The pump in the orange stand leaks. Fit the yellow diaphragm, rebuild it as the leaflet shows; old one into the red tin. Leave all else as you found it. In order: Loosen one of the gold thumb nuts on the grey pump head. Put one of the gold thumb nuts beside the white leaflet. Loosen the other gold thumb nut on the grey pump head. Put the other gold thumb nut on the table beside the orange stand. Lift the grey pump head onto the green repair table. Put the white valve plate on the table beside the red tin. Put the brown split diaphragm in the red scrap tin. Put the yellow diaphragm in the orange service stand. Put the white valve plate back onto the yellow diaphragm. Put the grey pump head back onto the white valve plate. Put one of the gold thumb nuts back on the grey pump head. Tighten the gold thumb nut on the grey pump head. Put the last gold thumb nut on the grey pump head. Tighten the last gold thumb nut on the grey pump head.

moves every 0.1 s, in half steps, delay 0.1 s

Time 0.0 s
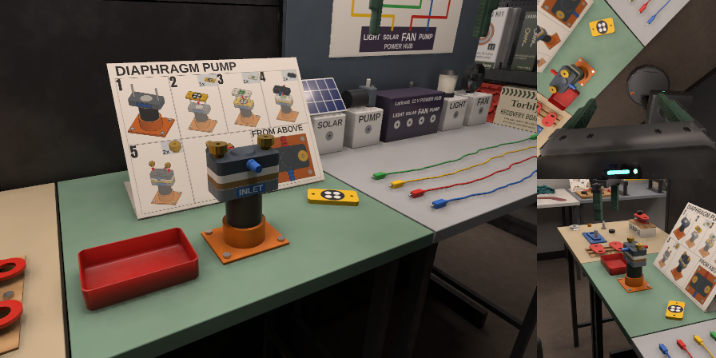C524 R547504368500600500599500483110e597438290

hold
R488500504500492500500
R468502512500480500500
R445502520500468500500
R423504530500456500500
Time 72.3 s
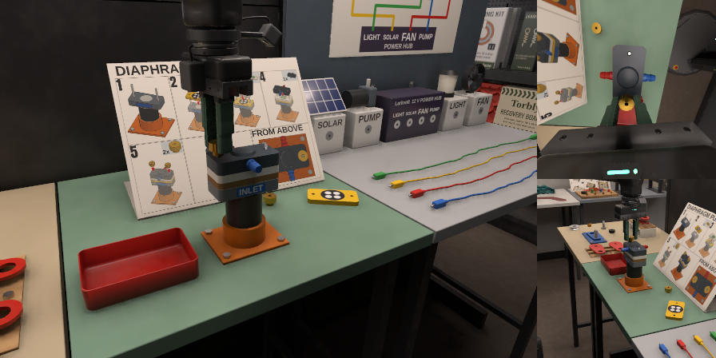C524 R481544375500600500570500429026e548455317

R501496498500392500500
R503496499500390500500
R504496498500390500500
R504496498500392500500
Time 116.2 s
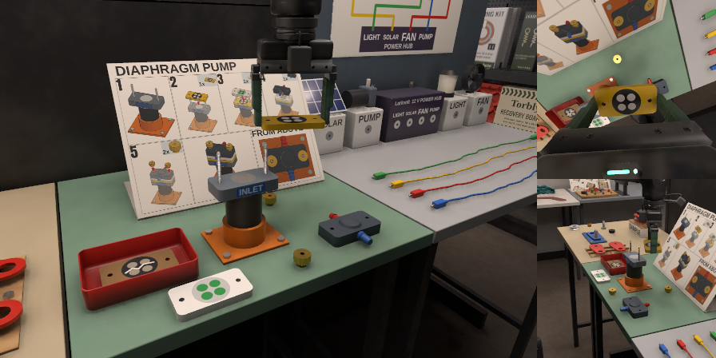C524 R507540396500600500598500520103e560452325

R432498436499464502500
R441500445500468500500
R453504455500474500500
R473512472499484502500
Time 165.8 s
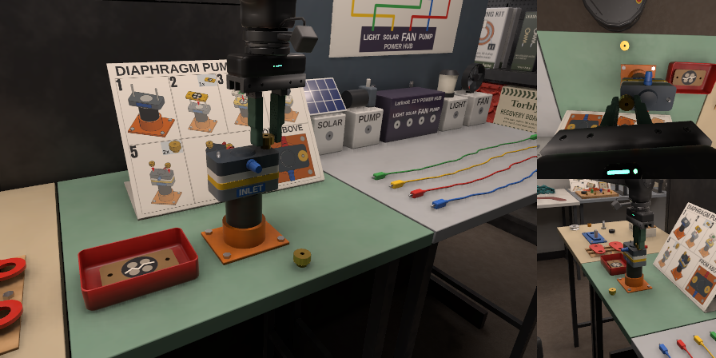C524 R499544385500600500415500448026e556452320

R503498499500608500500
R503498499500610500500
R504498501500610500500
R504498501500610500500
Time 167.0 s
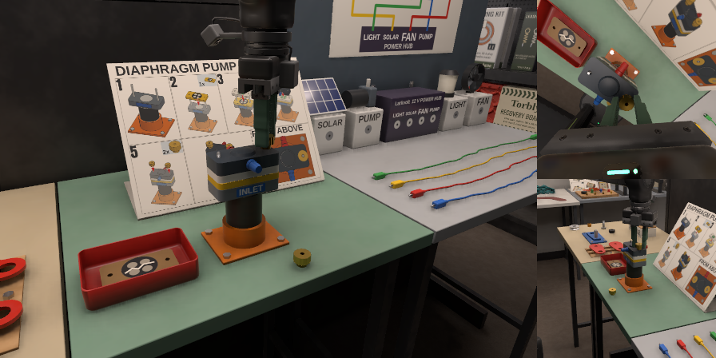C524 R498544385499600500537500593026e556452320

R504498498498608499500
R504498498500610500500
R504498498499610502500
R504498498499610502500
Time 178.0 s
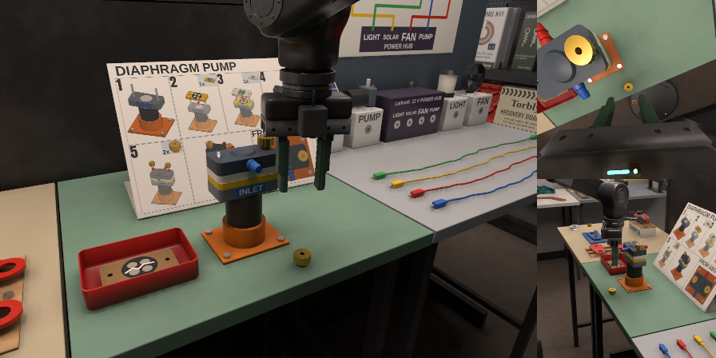C524 R512557366500600500596500526042e565446310

R510564490500408500500
R508558491500420500500
R506552495500436500500
R503542495500462500500
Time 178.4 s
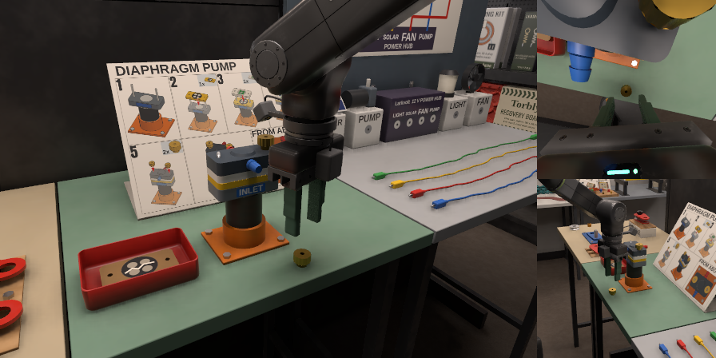C524 R513571364500600500561500579042e560449314

R502530497500484500500
R503516499
R503508499
hold
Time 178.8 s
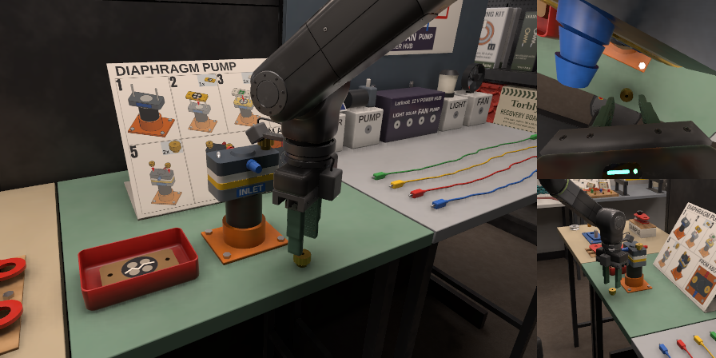C524 R513577364500600500550500586042e556451316

hold
hold
R502514501
R502530501
R500532500
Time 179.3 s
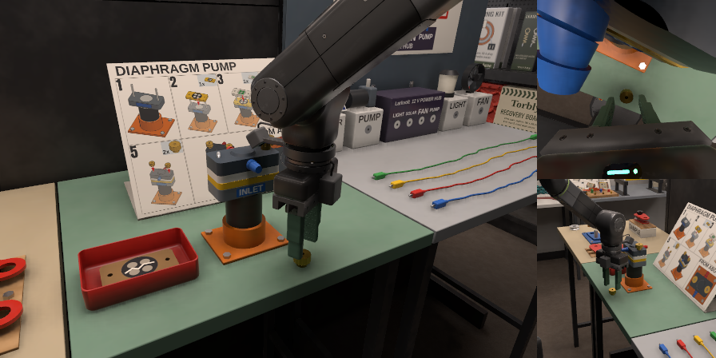C524 R513580364500600500551500586042e554453317

R501524498
R503512499
hold
hold
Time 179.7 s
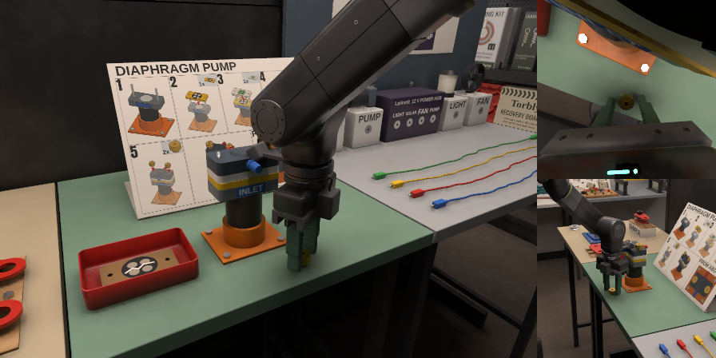C524 R513584364500600500551500586042e552454319

R501500498500500500460
R501500498500500500460
R501498498500500500460
R503498499500500500466
hold
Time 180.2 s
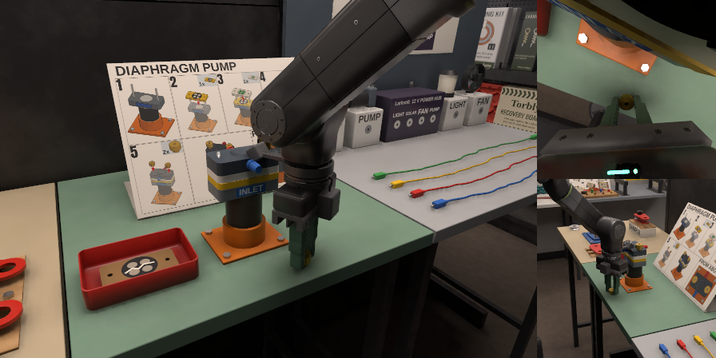C524 R513584364500600500551500586026e552454319

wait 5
R500478500
R500458500
R501456498
R503466499
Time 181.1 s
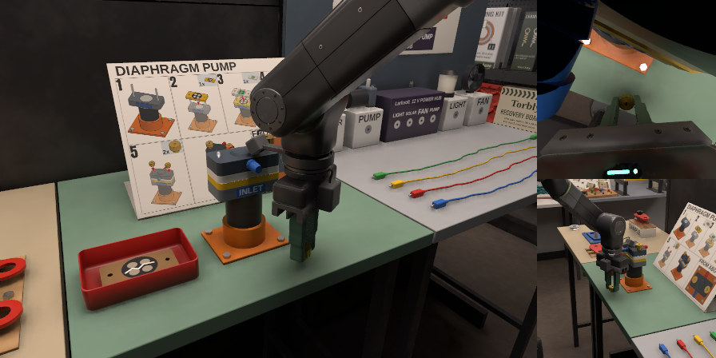C524 R513579364500600500551500586026e554452317

R502482501
R502494501
hold
hold
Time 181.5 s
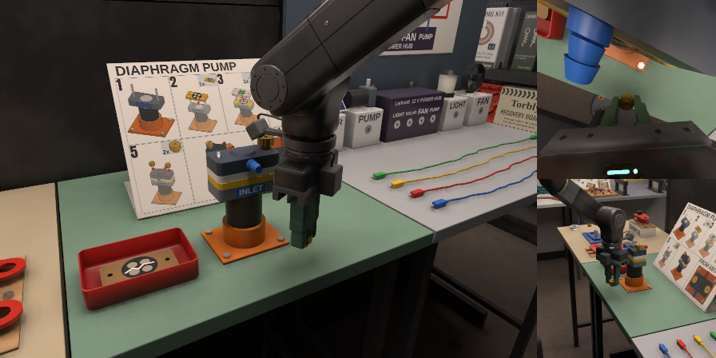C524 R513575364500600500551500586026e557451316

R497476501
R492450502
R486424503
R484408506
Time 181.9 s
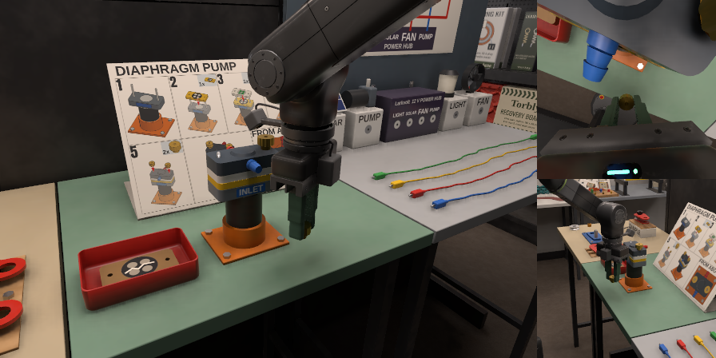C524 R512570364500600500551500586026e559449314

R480398508
R477396508
R466402513
R450414519
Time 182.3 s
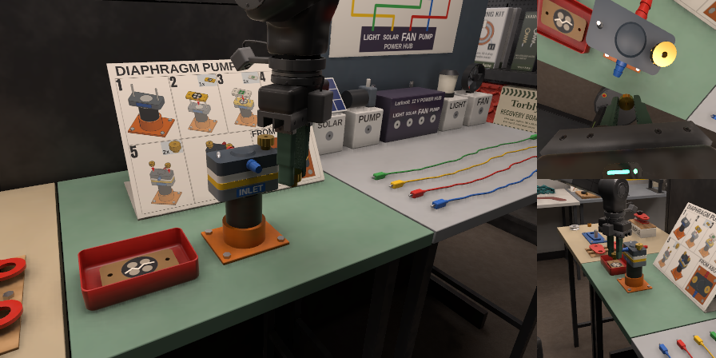C524 R507548366500600500551500586026e566445309

R427450525
R413484530
R416506530
R431512525
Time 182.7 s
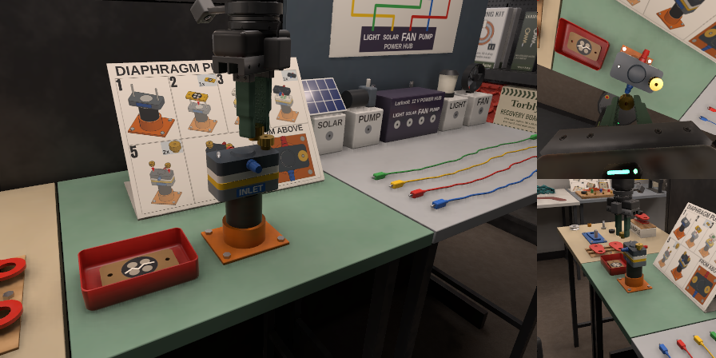C524 R492536371501600500551500586026e558449312

R458518515
R481522506
R496518502
R500514500
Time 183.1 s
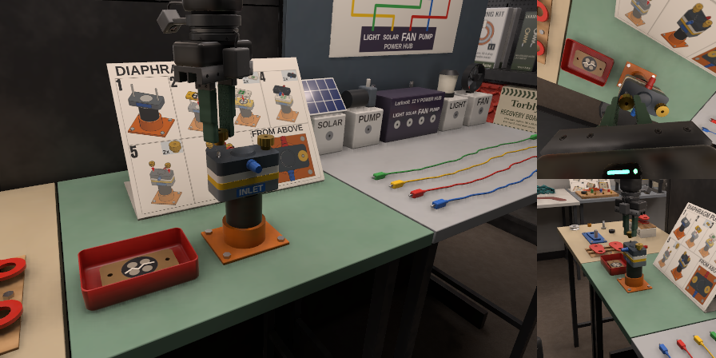C524 R482540375500600500551500586026e549455317

R503512499
R503512499
R503508499
hold
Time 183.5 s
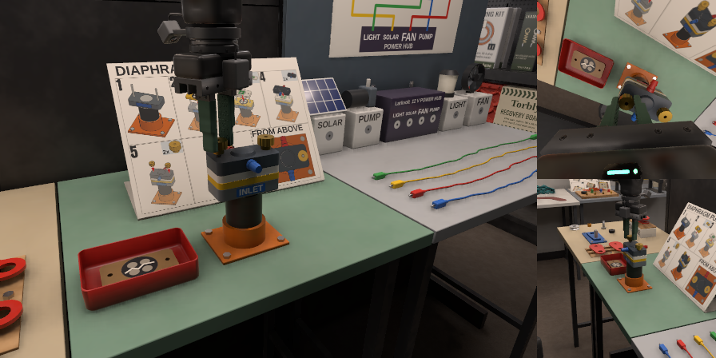C524 R481544375500600500551500586026e548455317

hold
R504500498500546500500
R504500498500592500500
R503500499500608500500
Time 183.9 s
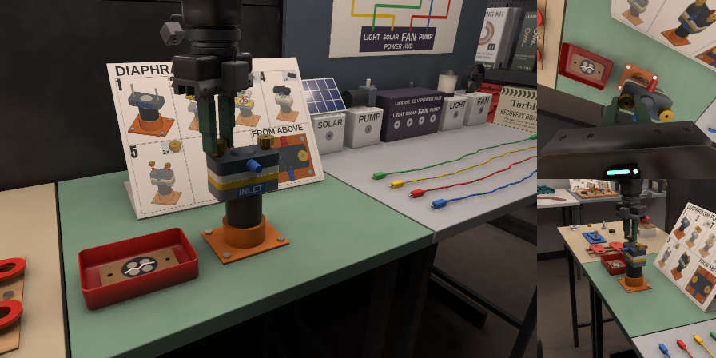C524 R481544375500600500562500578026e548455317

R503500499500610500500
R503500499500610500500
R503500499500610500500
R503500499500610500500
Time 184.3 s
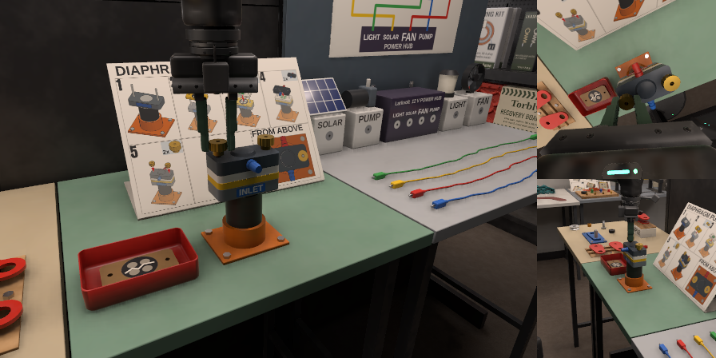C524 R481544375500600500600500507026e548456317

R503500499500608500500
R503500499500608500500
R503500499500610500500
R503500499500610500500
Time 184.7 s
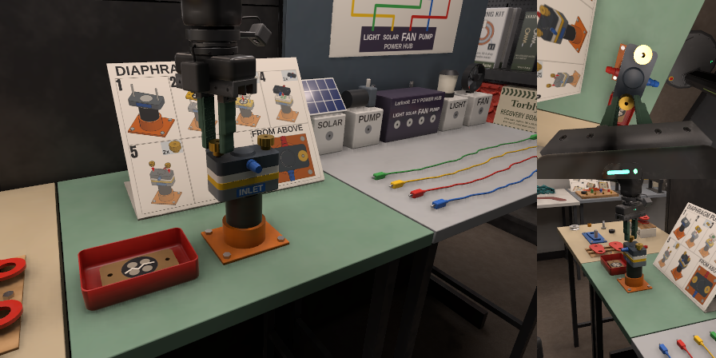C524 R481544375500600500572500431026e548456317

R503500499500608500500
R503500499500608500500
R503500499500602500510
R504500498500564500500
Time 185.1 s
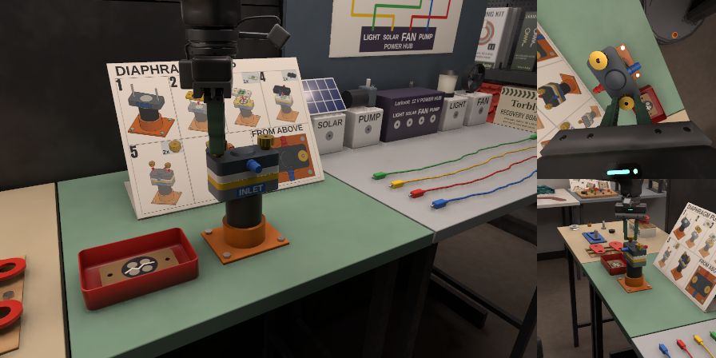C524 R481544375500600500498500400026e548456317

hold
hold
hold
R502498501500500500500
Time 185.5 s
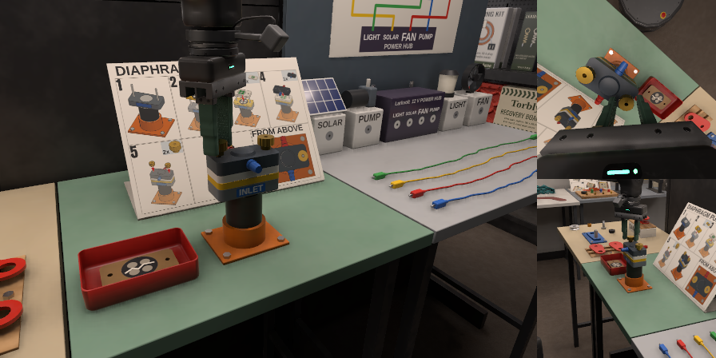C524 R481544375500600500470500405036e548456317

R502500501500492500500
R501500498500454500500
R501498498500412500500
R503498499500394500500
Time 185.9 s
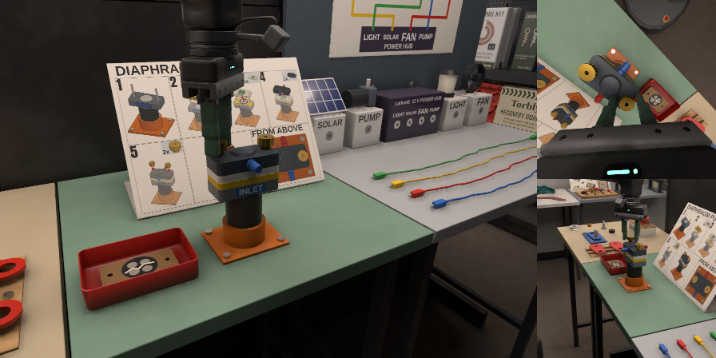C524 R481544375500600500484500401036e548456317

R503498499500392500500
R503498499500392500500
R501498498500390500500
R501498498500390500500
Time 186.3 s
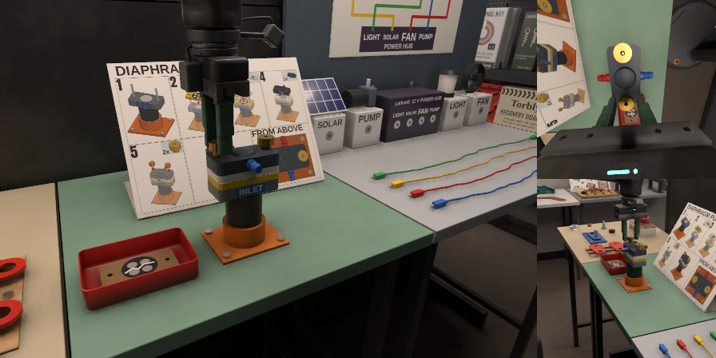C524 R481544375500600500561500421036e548456317

R503498499500392500500
R502498501500392500500
R502500501500390500500
R503500499500390500500
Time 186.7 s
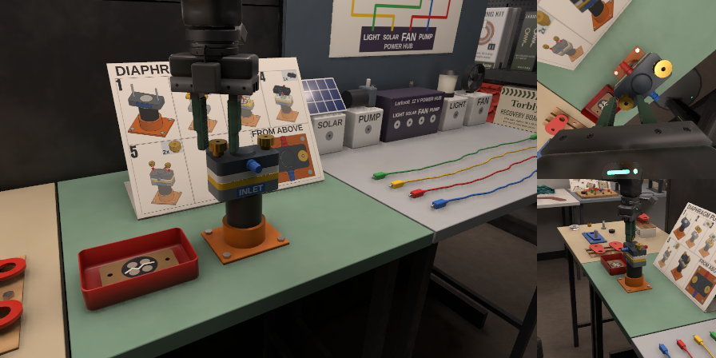C524 R481544375500600500600500492036e548456317

R503498499500392500500
R501498498500392500500
R501498498500392500500
R503498499500390500500
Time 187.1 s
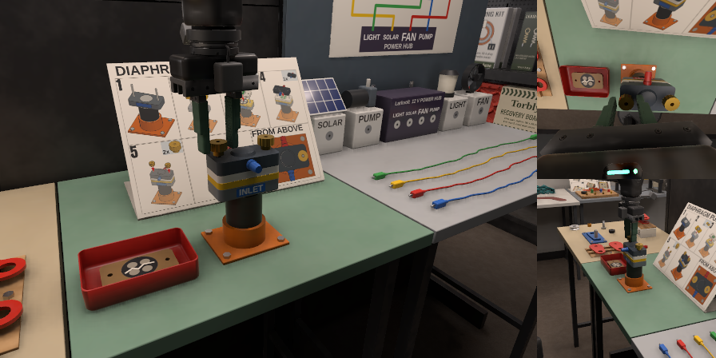C524 R481544375500600500573500569036e548456317

R503498499500390500500
R503498499500392500500
R501498498500392500500
R501500498500390500500
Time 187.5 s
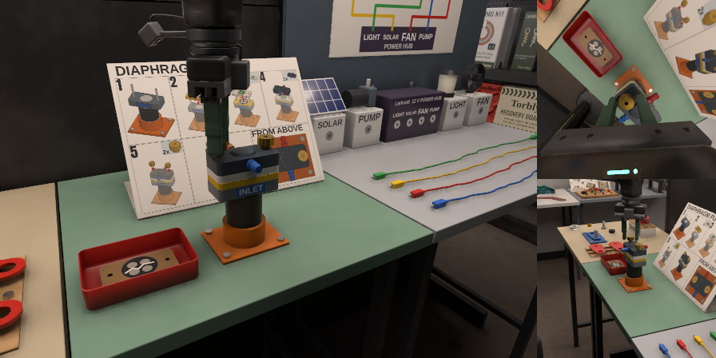C524 R481544375500600500498500600036e548456317

R503500499502390501500
R503498499502392501500
R503498499500392500500
R501498498500390500500
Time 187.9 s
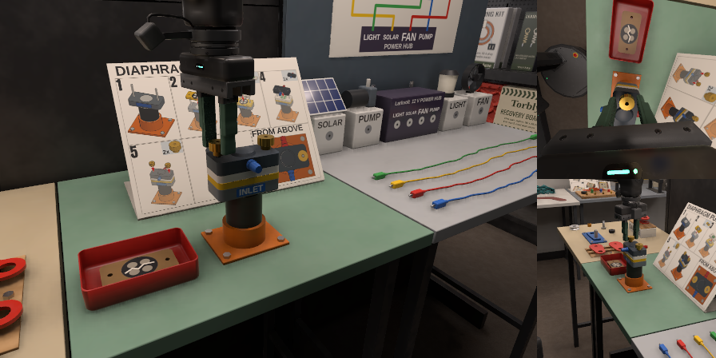C524 R481544375500600500424500566036e548455317

R503498499500392500500
R503498499500392500500
R502498501502390501500
R500498500502390501500
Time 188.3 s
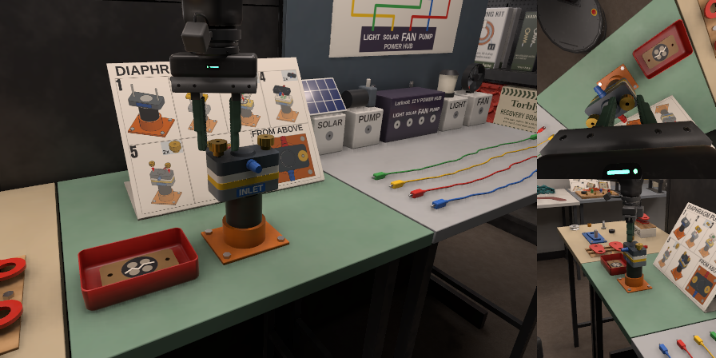C524 R482544375500600500401500488036e548456317

R501498498500400500464
R501500498500438500500
R503500499500478500500
hold
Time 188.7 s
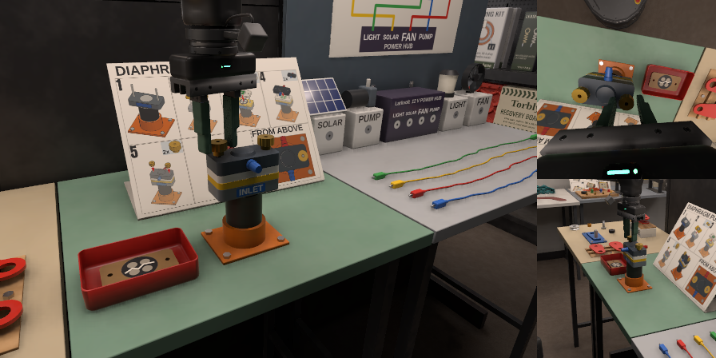C524 R481544375500600500431500427026e548456317

hold
hold
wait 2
R503498499500546500500
R503498499500592500500
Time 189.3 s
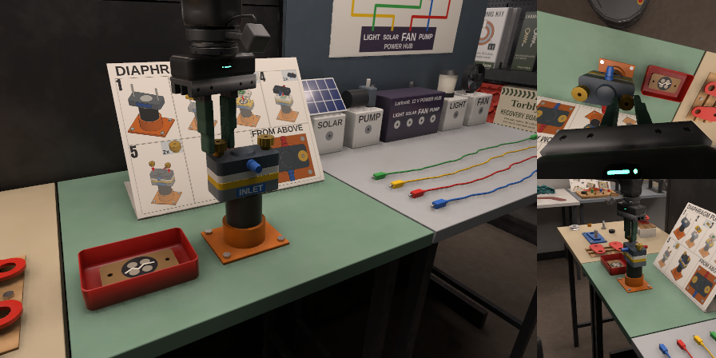C524 R481544375500600500432500427026e548455317

R503498499500608500500
R503498499500610500500
R503498499500610500500
R503498499500608500500
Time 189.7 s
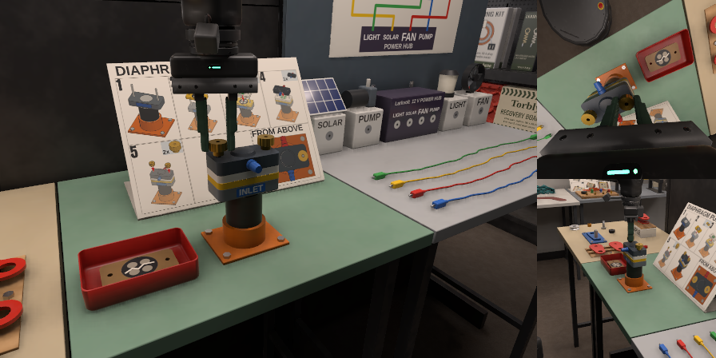C524 R481544375500600500400500495026e548455317

R503498499500608500500
R503498499500610500500
R503498499500610500500
R503498499500608500500
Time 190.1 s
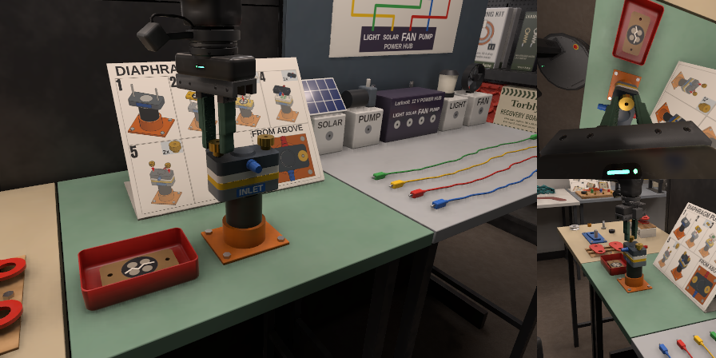C524 R481544375500600500429500570026e548456317

R503498499500608500500
R504498498500610500500
R504498498500610500500
R504498498500608500500
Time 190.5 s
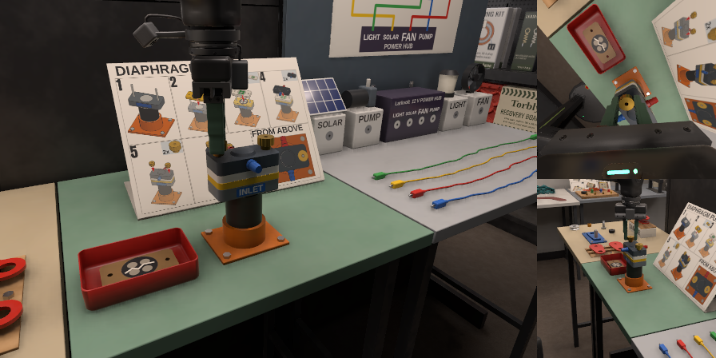C524 R481544375500600500504500600026e548456317

R504498498500608500500
R504498498500610500500
R504498498500610500500
R504498498500610500500
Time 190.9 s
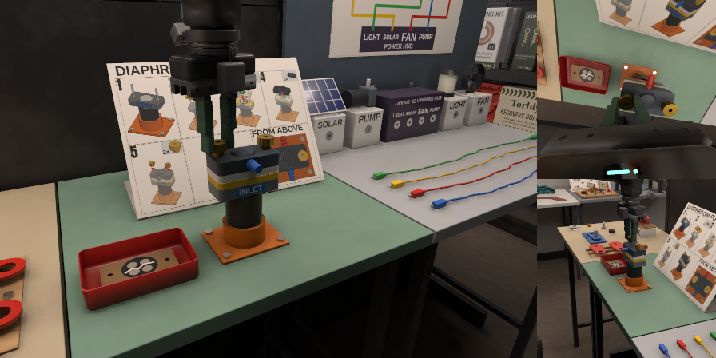C524 R481544375500600500577500564026e548456317

R504498498500608500500
R504498498500608500500
R504498498500610500500
R504498498500610500500
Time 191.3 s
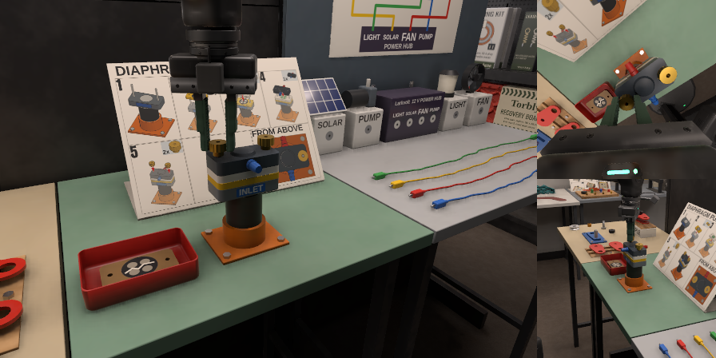C524 R481544375500600500599500487026e548456317

R504498498500608500500
R504498498500608500500
R504498498500610500500
R503498499500610500500
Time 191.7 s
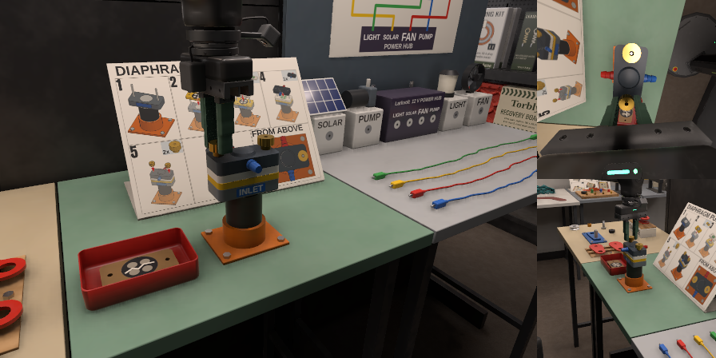C524 R481544375500600500557500418026e548455317

R503498499500608500500
R503498499500602500510
R503498499500564500500
hold
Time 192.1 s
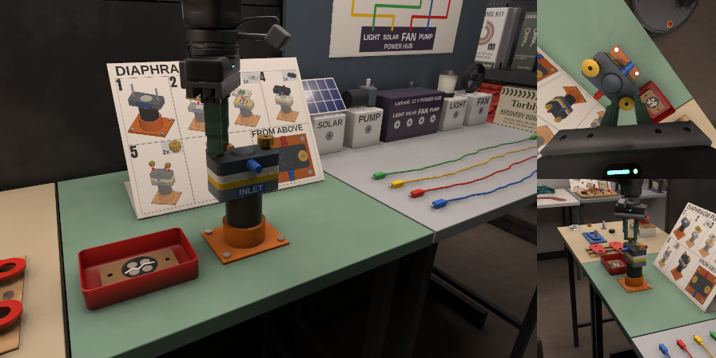C524 R481544375500600500479500402026e548456317

hold
R503498499500500500500
hold
R501498498500492500500
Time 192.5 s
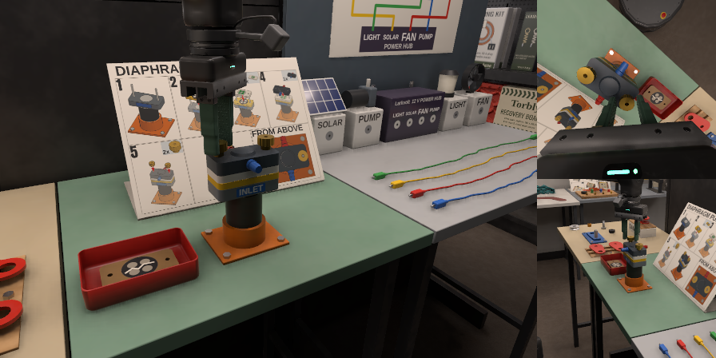C524 R482544375500600500470500405036e548455317

R501498498500454500500
R501500498500412500500
R501500498500394500500
R503498499500392500500
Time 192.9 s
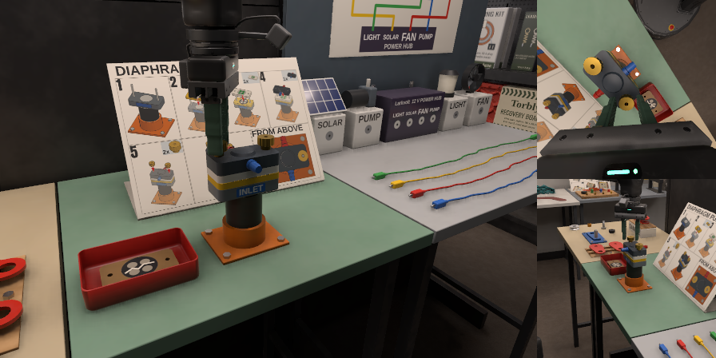C524 R481544375500600500504500400036e548456317

R503498499500392500500
R503498499500390500500
R501500498500390500500
R501500498500392500500
